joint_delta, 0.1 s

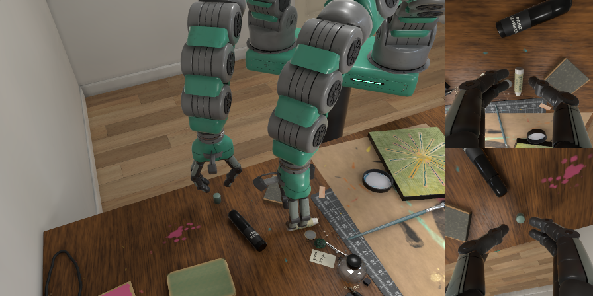R joints 14 18 -18 13 22 23 68, 722 -110 68, 0 0 -100, 50 -87 0, 34, tips 0 -26 146, 12 25 146, -12 25 147. L joints 15 19 -19 11 20 25 51, 737 79 63, 0 0 -100, -79 -61 0, 32, tips 0 25 146, 12 -24 147, -12 -24 147. Camera 1246 208 710, -66 -37 -66, -43 90 -7

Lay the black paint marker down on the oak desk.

R500501500500500499500501t500500500i500500500m500500500 L500501500500499499501501t500500500i500500500m500500500
